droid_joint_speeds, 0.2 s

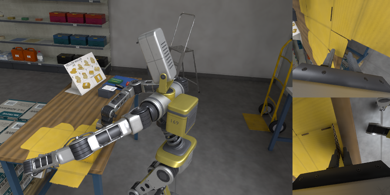R joints 80 -15 -99 79 72 -80 -13, 353 171 843, 17 6 -98, -92 -34 -18, 13. L joints 70 69 -105 49 160 -64 -25, 470 484 810, 38 -60 -70, -25 67 -70, 40. Torso joints 388. Base. Camera -433 944 1723, 47 -74 -48, -84 -54 3

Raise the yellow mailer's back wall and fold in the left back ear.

[0.00, 0.00, 0.00, 0.01, 0.00, 0.00, 0.01, 0.91, -0.17, 0.12, 0.57, 0.37, -0.55, 0.13, 0.40, 0.64, 0.001, 0.000, 0.000, 0.00]
